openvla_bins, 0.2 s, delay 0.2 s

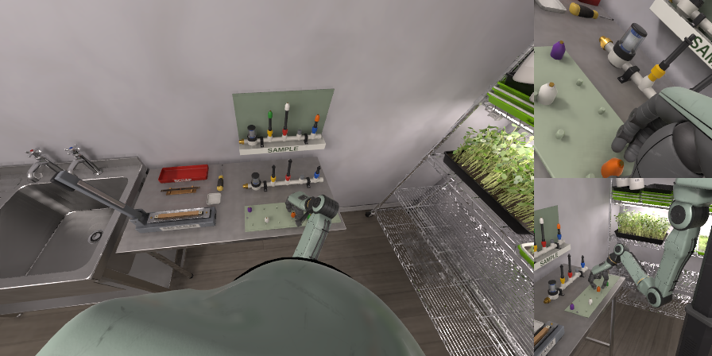R 132 168 864, 0 63 78, -46 -69 56, 28, tips 19 33 149, 31 80 150, 8 80 149, -13 48 80. Base. Head 25 51. Camera 818, 0 -63 -78

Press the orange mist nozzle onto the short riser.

128 128 128 128 128 128 3 129 129 127 127 131 127 128 132 127 128 128 126 128 128 128 128 128
